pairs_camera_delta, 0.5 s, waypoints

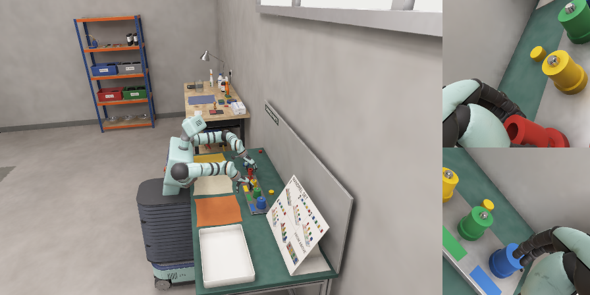R 134 251 1710, 5 89 45, 98 -14 16, 64, tips 13 1 105, 18 78 105, 3 77 105. L 199 161 1992, 6 88 47, -90 -15 40, 26, tips 12 -18 104, 17 -57 105, 3 -58 105. Base. Camera 1131, -4 -89 -45

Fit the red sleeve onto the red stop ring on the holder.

R: position x=+0 y=-1 z=+0 rotation rx=+0.0 ry=-0.1 rz=+0.3 grip=+1 thumb thumb_x=+0 thumb_y=+0 thumb_z=+0 index index_x=+0 index_y=+0 index_z=+0 middle middle_x=+0 middle_y=+0 middle_z=+0 | L: position x=+1 y=+11 z=+6 rotation rx=-0.2 ry=+0.1 rz=+0.1 grip=-15 thumb thumb_x=+1 thumb_y=-19 thumb_z=-5 index index_x=+0 index_y=+12 index_z=-4 middle middle_x=+0 middle_y=+8 middle_z=-3 | base forward=+0 left=+0 turn_left=+0.0
